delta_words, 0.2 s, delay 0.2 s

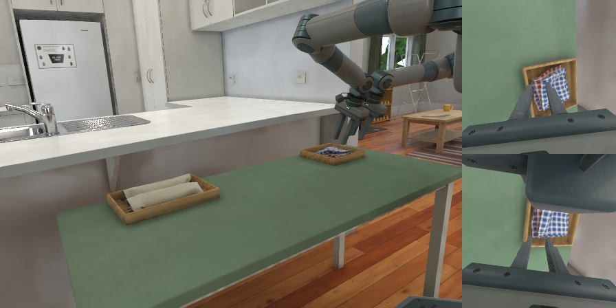R 554 303 1392, -22 93 29, -49 -36 79, 34. L 456 304 1329, -18 93 31, -51 -36 78, 34. Base. Camera 413, -1 25 97, 100 5 0

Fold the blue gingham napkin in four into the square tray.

R right 36 up 52 near 36 tipnear 11 tipright 8 open 13 L right 13 up 53 near 51 tipnear 12 tipright 7 open 13 B500500500
